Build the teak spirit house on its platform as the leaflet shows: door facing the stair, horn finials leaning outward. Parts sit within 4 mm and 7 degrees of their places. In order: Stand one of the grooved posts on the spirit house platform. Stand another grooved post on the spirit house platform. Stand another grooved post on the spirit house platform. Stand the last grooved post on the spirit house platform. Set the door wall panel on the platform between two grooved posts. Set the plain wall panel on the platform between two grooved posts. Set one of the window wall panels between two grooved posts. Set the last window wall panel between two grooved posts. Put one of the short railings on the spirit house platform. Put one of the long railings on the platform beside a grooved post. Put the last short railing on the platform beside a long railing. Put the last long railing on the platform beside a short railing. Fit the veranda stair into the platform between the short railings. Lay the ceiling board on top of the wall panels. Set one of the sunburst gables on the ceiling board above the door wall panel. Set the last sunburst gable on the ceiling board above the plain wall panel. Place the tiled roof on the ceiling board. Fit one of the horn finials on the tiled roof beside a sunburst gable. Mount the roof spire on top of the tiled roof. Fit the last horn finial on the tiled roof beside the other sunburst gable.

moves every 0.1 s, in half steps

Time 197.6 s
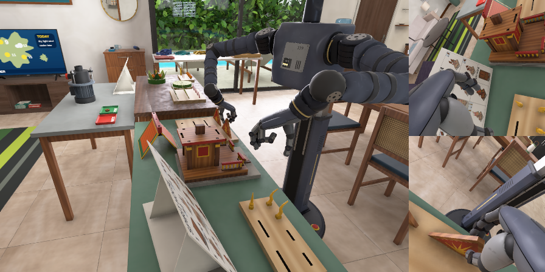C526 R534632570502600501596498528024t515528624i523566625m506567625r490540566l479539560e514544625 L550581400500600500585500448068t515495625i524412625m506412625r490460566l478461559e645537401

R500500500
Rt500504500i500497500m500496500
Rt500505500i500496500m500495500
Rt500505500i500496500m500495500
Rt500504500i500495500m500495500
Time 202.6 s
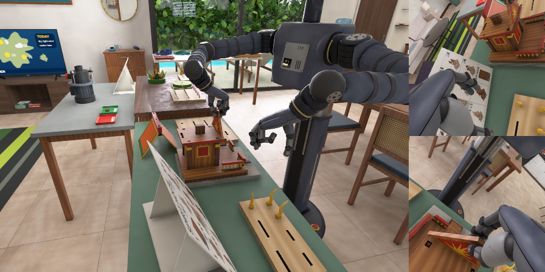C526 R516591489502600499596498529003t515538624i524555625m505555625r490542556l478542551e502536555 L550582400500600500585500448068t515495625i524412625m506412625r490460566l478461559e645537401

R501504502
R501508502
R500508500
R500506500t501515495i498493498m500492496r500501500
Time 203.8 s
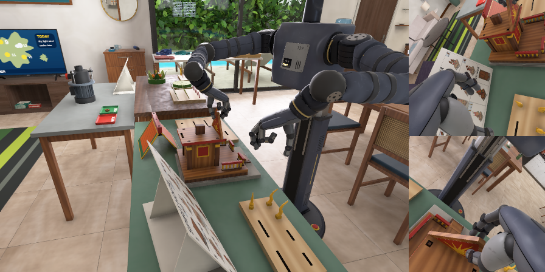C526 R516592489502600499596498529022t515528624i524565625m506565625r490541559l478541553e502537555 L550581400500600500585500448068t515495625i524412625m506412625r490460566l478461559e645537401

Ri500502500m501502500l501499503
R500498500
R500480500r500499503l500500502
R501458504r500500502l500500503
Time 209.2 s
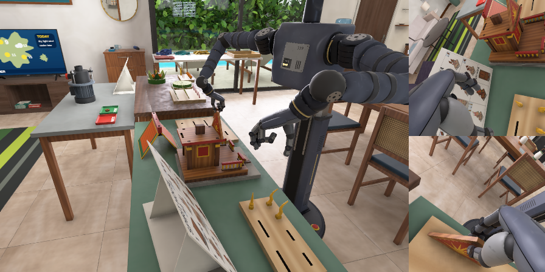C526 R522632612501600500596499528006t515536625i524556626m507557625r490540566l479539559e532530646 L550581400500600500585500448068t515495625i524412625m506412625r490460566l478461559e645537401

Rm500495500
Rt500507498i499495498m500499499
Rt501517495i498491497m499496497r500500498l500500498
Rt502524492i497488496m499494496r500500497
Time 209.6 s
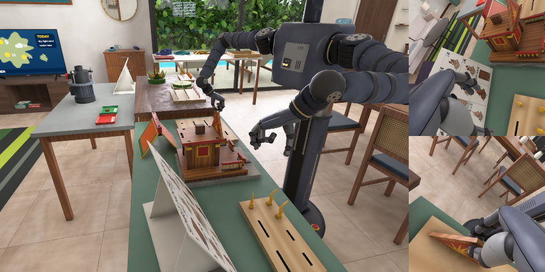C526 R522632612501600500596499528005t515535625i524554626m507555625r490540566l479539559e532530646 L550581400500600500585500448068t515495625i524412625m506412625r490460566l478461559e645537401

Rt503524491i497487495m499491495l501500497
R500492500t503522491r500500497
R500478500r500500497l501501498
R499458498l500500498
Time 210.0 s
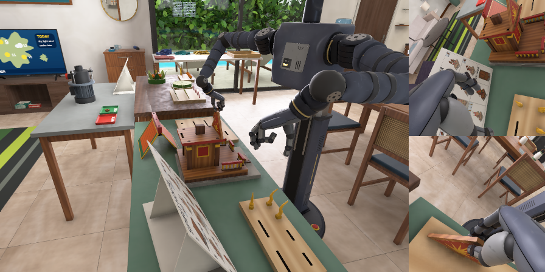C526 R522630612501600500596499528003t515537624i525554626m506555625r490540562l479540556e533530646 L549582400500600500585500448068t515495625i524412625m506412625r490460566l478461559e645537401

R499440496500502500500r500500497l500500498
R496424484500510500500
R490412467500520500500r500501497l500501498
R486416456502530499500e517496511 Le501500502
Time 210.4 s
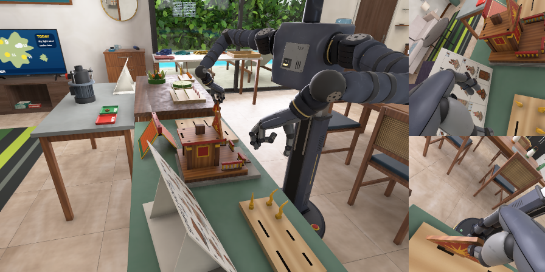C526 R521615609501600500598499520002t515537624i525554626m506556625r490540559l479540554e538525650 L550581400500600500585500448068t515495625i524412625m506412625r490460566l478461559e645537401

R485430454501536497500
R483444453499540498500i496487495m499490495r500501498l500501498
R485454452500540500500
R484458451500540500500
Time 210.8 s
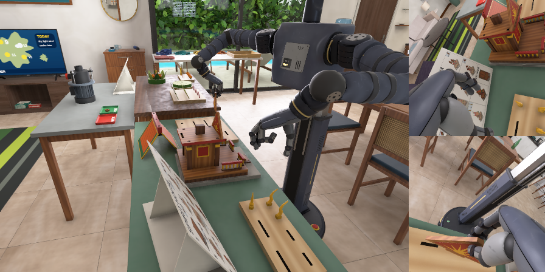C526 R518603600502600500600498496002t515537624i525554626m506556625r490541557l478541552e539525650 L550581400500600500585500448068t515495625i524412625m506412625r490460566l478461559e645537401

R483462449500540500500r499501499
R482464447498540501500
R482468447498538501500
R483470449500538500500
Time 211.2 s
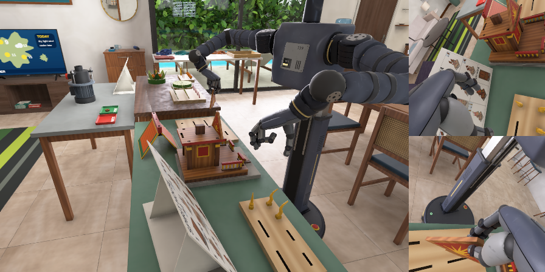C526 R514594588502600500593498464002t515537624i525553626m506556625r490542556l478542551e537525649 L550581400500600500585500448068t515495625i524412625m506412625r490460566l478461559e645537401

R482470447500540500500
R484472446498540501500
R484474446498538501500
R482476447500538500500
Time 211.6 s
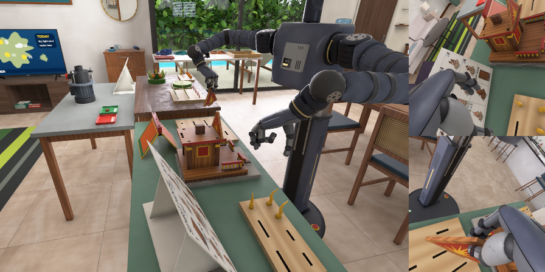C526 R510588576501600499579499439002t515537624i525553626m506556625r490542556l478542551e535526648 L550581400500600500585500448068t515495625i524412625m506412625r490460566l478461559e645537401

R482478445500540500500t504522492i496487494r500501500
R482480445498540501500
R482480445498540501500
R482480445498540501500
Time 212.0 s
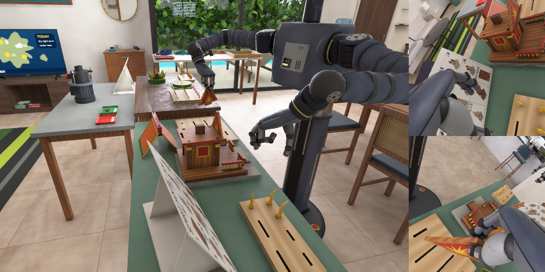C526 R507585566501600499561498421003t514537625i525553626m506556625r490543556l478542551e533526646 L550582400500600500585500448068t515495625i524412625m506412625r490460566l478461559e645537401

R484482444500538500500
R484484444500538500500
R482484445499540503500
R482484445499540503500
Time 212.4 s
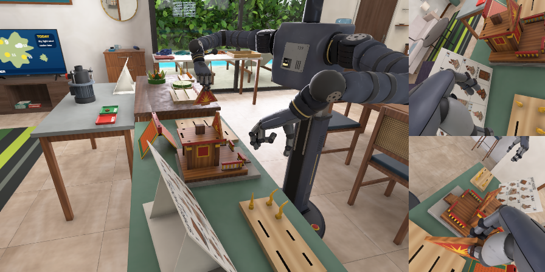C526 R502581552501600499532499405003t514537625i525553625m506556625r490543556l478542551e529527644 L550582400500600500585500448068t515495625i524412625m506412625r490460566l478461559e645537401

R484484444500540500500
R483486442500540500500t505522491
R481488443498540501500
R481490443498540501500
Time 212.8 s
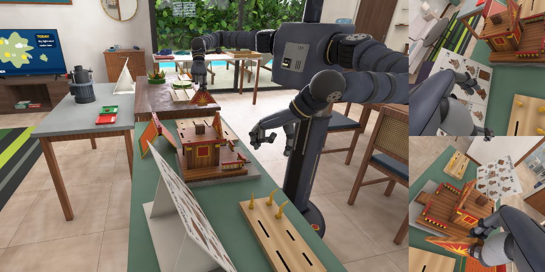C526 R499578542500600499507499400002t515537625i525553625m506556625r490543556l478542551e523527639 L550581400500600500585500448068t515495625i524412625m506412625r490460566l478461559e645537401

R484490444500540500500e467496468
R484490444500540500500e465492462
R483490442498540501500t506522491i495487494
R483494442500540500500
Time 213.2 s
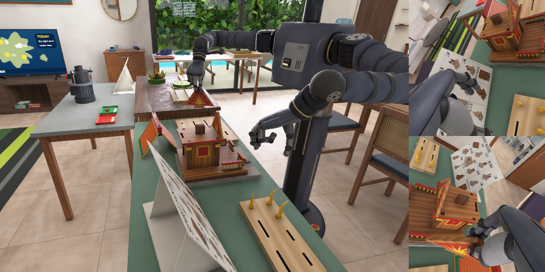C526 R495576528500600498475498403003t515537625i525553626m506556625r490543556l478542551e516527631 L550582400500600500585500448068t515495625i524412625m506412625r490460566l478461559e645537401

R481494443501540502500
R481494443501540502500
R483494442498540501500
R483496442498540501500
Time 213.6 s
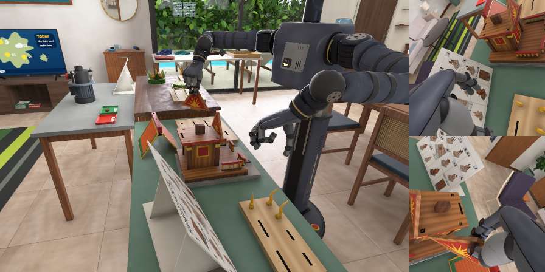C526 R490575516499600499448499415003t515537624i523554626m506555625r490543556l478542551e508527618 L550582400500600500585500448068t515495625i524412625m506412625r490460566l478461559e645537401

R483498442500540500500
R481500443500540500500
R481500443500538500500e473498422
R484502444500538500500e477494421
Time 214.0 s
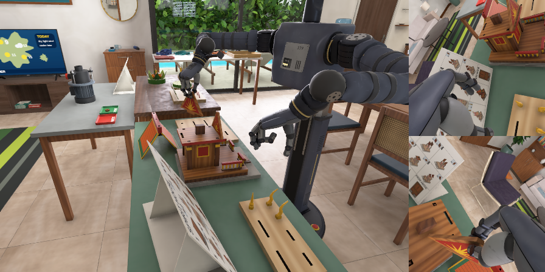C526 R486575504499600499426499433003t515537624i523554626m506555625r490543556l478542551e501528602 L550581400500600500585500448068t515495625i524412625m506412625r490460566l478461559e645537401

R484504444501540502500
R483508442501540502500t504522491
R482510440500540500500
R481520437500538500500
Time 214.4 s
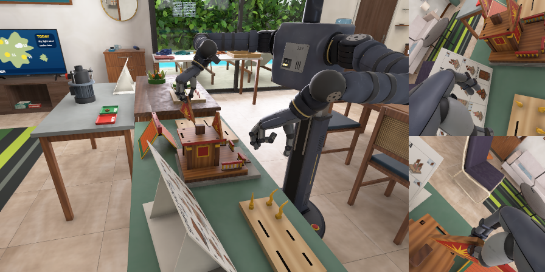C526 R482576491499600499409499458002t515537624i523554626m506555625r490543556l478542551e498528583 L550581400500600500585500448068t515495625i524412625m506412625r490460566l478461559e645537401

R479530433501532502500
R481538443501524502500
R488542462
R494534483498504501500
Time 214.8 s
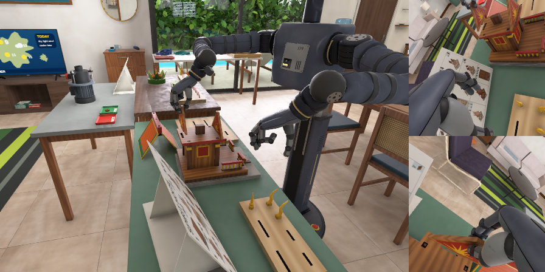C526 R479584479499600500403499474002t515537624i523554626m506555625r490543556l478542551e499532567 L550582399500600500585500448068t515495625i524412625m506412625r490460566l478461559e645537401

hold
R500502500
hold
hold
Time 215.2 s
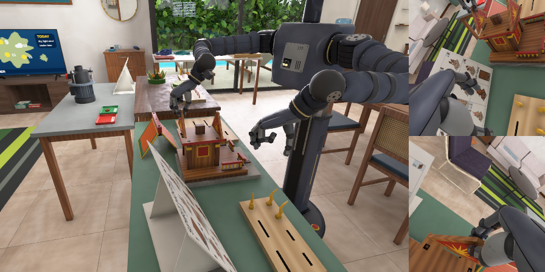C526 R478586479499600499403498475002t515537624i523554626m506555625r490543556l478542551e499534567 L550581400500600500585500448068t515495625i524412625m506412625r490460566l478461559e645537401

hold
R500504500498502501500
R498508501496504500500e500500500
R501510502
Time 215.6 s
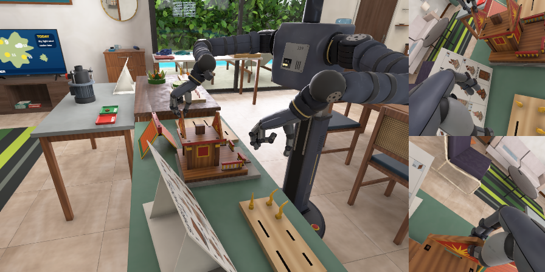C526 R478587478499600498403498476002t515537624i523554626m506555625r490543556l478542551e499534567 L550581400500600500585500448068t515495625i524412625m506412625r490460566l478461559e645537401

R500506500t503521492
R500506500
R500504500
R501508502
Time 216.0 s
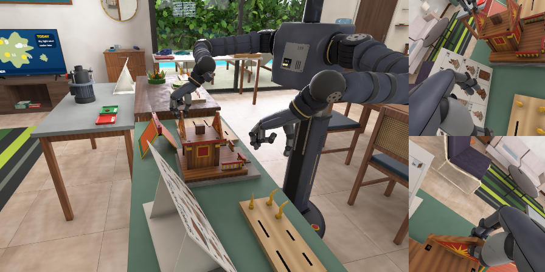C526 R478589478499600498403498476003t514537624i523554626m506555625r490543556l478542551e499534567 L550582400500600500585500448068t515495625i524412625m506412625r490460566l478461559e645537401

R500512500
R500510500
hold
hold
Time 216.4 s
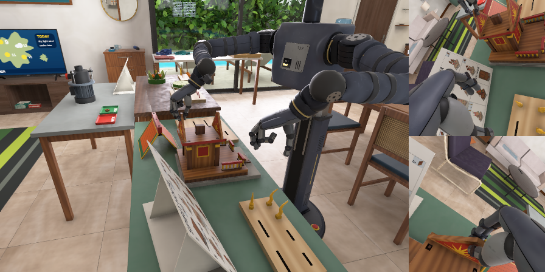C526 R478591478499600497403498476003t514537624i523554626m506555625r490543556l478542551e499535567 L550582400500600500585500448068t515495625i524412625m506412625r490460566l478461559e645537401

hold
R501502502
R501506502
R500508500
R500506500t503516495i498489496m500493497
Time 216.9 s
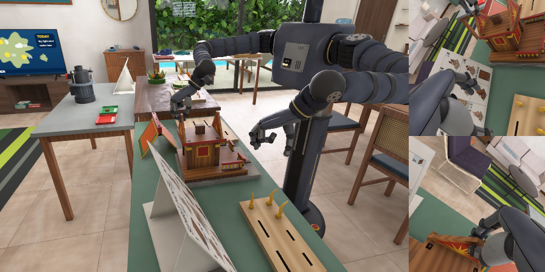C526 R478592479499600497403498476003t514537624i523554626m506555625r490543556l478542551e499536567 L550581400500600500585500448068t515495625i524412625m506412625r490460566l478461559e645537401

R500504500t501506499i500496499m500498499
Rt500499500i500501500m500501500
Rt500498500i500502500m500502500
Rt500497500i500503500m500503500
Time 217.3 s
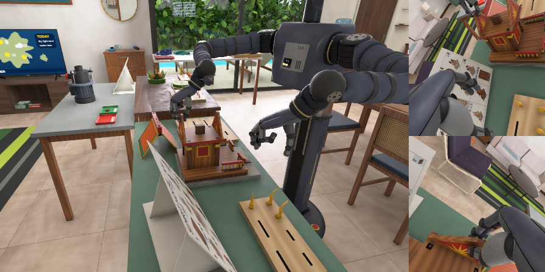C526 R478592479499600497403498476005t514535625i523555626m506556625r490543556l478542551e499536567 L550581400500600500585500448068t515495625i524412625m506412625r490460566l478461559e645537401

Rt500496500i500504500m500504500
Rt501492499i500511499m500509500r500499502l500498504
Rt501494499i500509499r500498506l500499503
Rr500499504l501498506
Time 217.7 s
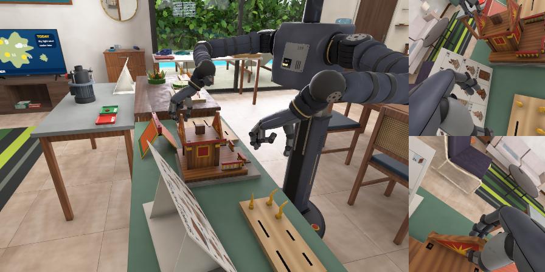C526 R478592479499600497403498476021t515528624i523564625m506564625r490542559l478540554e499536567 L550582400500600500585500448068t515495625i524412625m506412625r490460566l478461559e645537401

Rt500499500l501499504
R500496500r500498503l500500503
R500480500r500498504l500500502
R499462503
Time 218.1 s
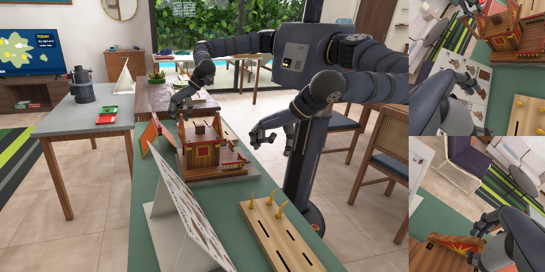C526 R478591478499600498403498476024t515527624i523566625m506566625r490540563l478540558e499536567 L550582400500600500585500448068t515495625i524412625m506412625r490460566l478461559e645537401

R495442510l501500501
R487432522t500496500i500505500m500505500r500501501l501500501e494462524
R469442548t500493500i500507500m500507500r500501501e493466550
R450462572500498500500e494476570
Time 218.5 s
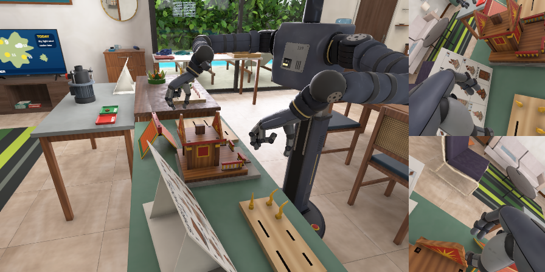C526 R475578483498600497403498476031t515524624i523570625m506570625r490540565l479539559e498529572 L550582399500600500585500448068t515495625i524412625m506412625r490460566l478461559e645537401

R442484585500496500500
R441498588500496500500
R443510587502496499500
R442518585503496501500
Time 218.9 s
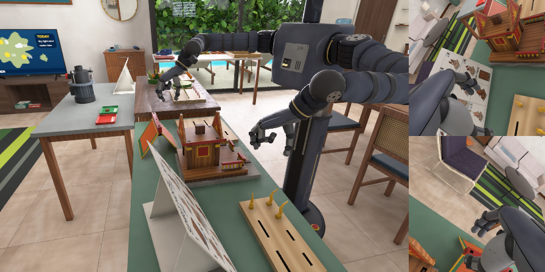C526 R462577502499600498404498474038t515520624i523573625m506573625r490540566l479539559e498529590 L549581400500600500585500448068t515495625i524412625m506412625r490460566l478461559e645537401

R444528585501496502500e515504575
R446536584501496502500
R447544581501496502500
R449552576501496502500
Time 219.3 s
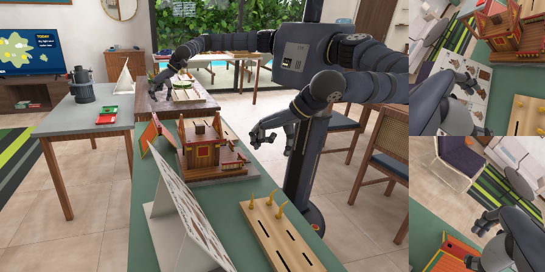C526 R452583518498600499404497471038t515520624i523573625m506573625r490540566l479539559e502531605 L550581400500600500585500448068t515495625i524412625m506412625r490460566l478461559e645537401

R453562569500496500500
R458570560
R469576548501498502500
R476576534501498502500e504518505
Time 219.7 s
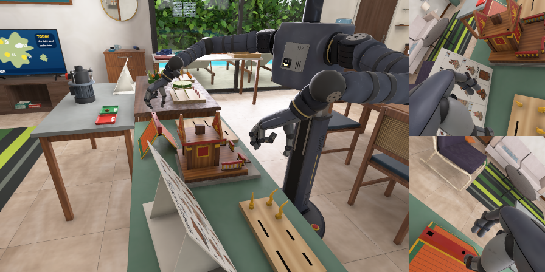C526 R442599533497600499405497468038t515520624i523573625m506573625r490540566l479539559e505536611 L550581400500600500585500448068t515495625i524412625m506412625r490460566l478461559e645537401

R488566519
R494546507
R501526502
hold
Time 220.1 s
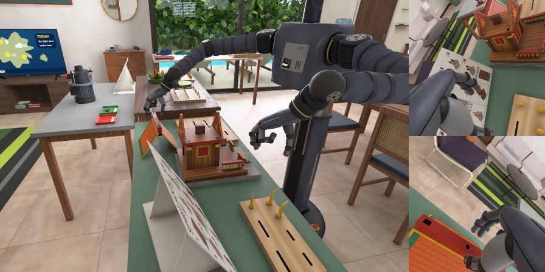C526 R440609535497600499405497468038t515520624i523573625m506573625r490540566l479539559e505539610 L549581400500600500585500448068t515495625i524412625m506412625r490460566l478461559e645537401

hold
hold
R498516501
R498532501
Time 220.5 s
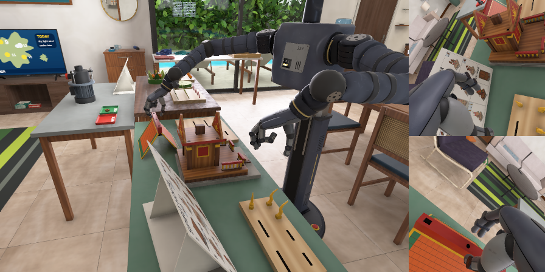C526 R440611535497600499405497468038t515520624i523573625m506573625r490540566l479539559e505539610 L550581400500600500585500448068t515495625i524412625m506412625r490460566l478461559e645537401

R500540500
R500536500
R500530500
R500522500
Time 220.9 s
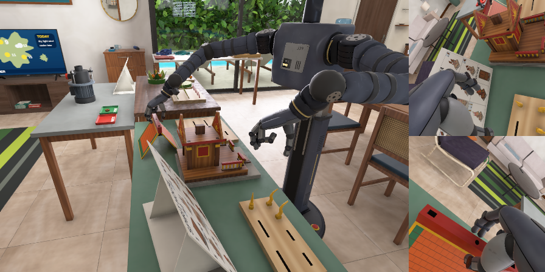C526 R440618535497600499405497468038t515520624i523573625m506573625r490540566l479539559e505543608 L550581400500600500585500448068t515495625i524412625m506412625r490460566l478461559e645537401

R500512500
hold
hold
Rt500505500i500497500m500496500
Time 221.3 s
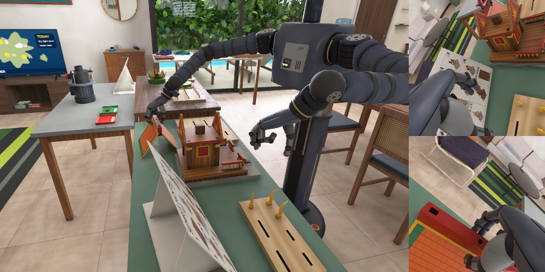C526 R440620535497600499405497468038t515520624i523573625m506573625r490540566l479539559e505544608 L550581400500600500585500448068t515495625i524412625m506412625r490460566l478461559e645537401

Rt500506500i500496500m500495500
hold
Rt500504500i500496500m500495500
Rt500504500i500496500m500495500
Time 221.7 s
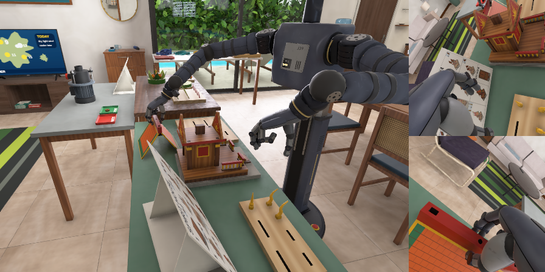C526 R440620535497600499405497468026t515527624i523568625m506567625r490540566l479539559e505544608 L550581400500600500585500448068t515495625i524412625m506412625r490460566l478461559e645537401

Rt500504500m500495500
Rt500504500i500496500m500495500
Rt500504500i500496500m500495500
Rt500499500i500496500m500499500
